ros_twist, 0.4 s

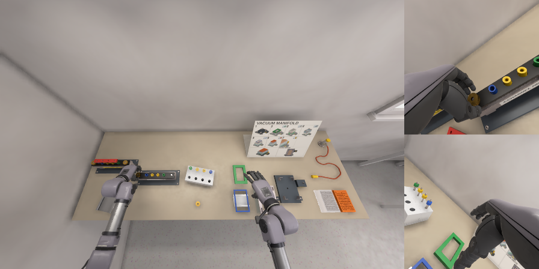R 324 -255 208, 33 9 -94, 91 25 34, 96, tips 15 -12 123, 26 105 124, 5 106 125, -16 106 122, -40 102 103. L 401 399 107, -1 -1 -100, -100 -5 1, 35, tips 15 -22 124, 23 -72 126, 5 -71 125, -11 -40 66, -27 -37 59. Base. Head 0 62. Camera 224 0 968, 47 0 -88, 0 -100 0

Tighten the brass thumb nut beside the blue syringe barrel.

right_twist: {linear: {x: 0.000, y: 0.000, z: 0.000}, angular: {x: 0.00, y: 0.00, z: 0.00}}
right_gripper: {position: 0.096}
right_thumb: {thumb_x: 0.000, thumb_y: 0.000, thumb_z: 0.000}
right_index: {index_x: 0.000, index_y: 0.000, index_z: 0.000}
right_middle: {middle_x: 0.000, middle_y: 0.000, middle_z: 0.000}
right_ring: {ring_x: 0.000, ring_y: 0.000, ring_z: 0.000}
right_little: {little_x: 0.000, little_y: 0.000, little_z: 0.000}
left_twist: {linear: {x: 0.000, y: 0.003, z: -0.001}, angular: {x: 0.00, y: 0.00, z: 2.07}}
left_gripper: {position: 0.034}
left_thumb: {thumb_x: 0.000, thumb_y: -0.002, thumb_z: 0.000}
left_index: {index_x: 0.000, index_y: 0.004, index_z: 0.000}
left_middle: {middle_x: 0.000, middle_y: 0.000, middle_z: 0.000}
left_ring: {ring_x: 0.000, ring_y: 0.000, ring_z: 0.000}
left_little: {little_x: 0.000, little_y: 0.000, little_z: 0.000}
cmd_vel: {linear: {x: 0.000, y: 0.000}, angular: {z: 0.000}}
head: {pan: 0.00, tilt: 0.00}
